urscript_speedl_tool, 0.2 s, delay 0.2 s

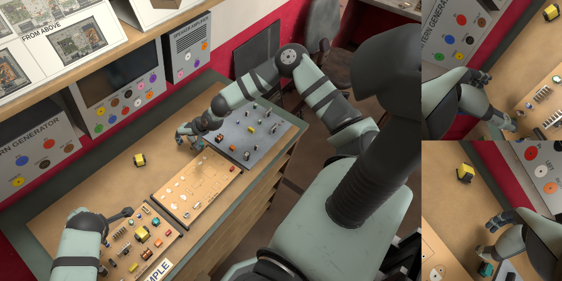R -66 839 657, 0 100 -1, -85 0 53, 36, tips 13 15 104, 20 63 106, 6 64 106, -8 34 55. L -289 748 300, 0 100 0, 75 0 -66, 81, tips 13 10 103, 18 -89 104, 3 -89 105, -11 -90 102. Base. Camera 904, 2 78 63, 100 -3 0

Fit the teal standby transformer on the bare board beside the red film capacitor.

speedl(in_tool([-0.068, -0.035, 0.019, -0.01, 0.01, -0.03]), a=5) # right
rq_move(140) # right
set_thumb([0.000, 0.000, 0.000]) # right
set_index([0.000, 0.000, 0.000]) # right
set_middle([0.000, 0.000, 0.000]) # right
set_ring([0.000, 0.000, 0.000]) # right
speedl(in_tool([0.002, 0.000, -0.001, 0.00, 0.00, 0.00]), a=5) # left
rq_move(0) # left
set_thumb([0.000, 0.000, 0.000]) # left
set_index([0.000, 0.000, 0.000]) # left
set_middle([0.000, 0.000, 0.000]) # left
set_ring([0.000, 0.000, 0.000]) # left
set_base([0.000, 0.000, 0.00])
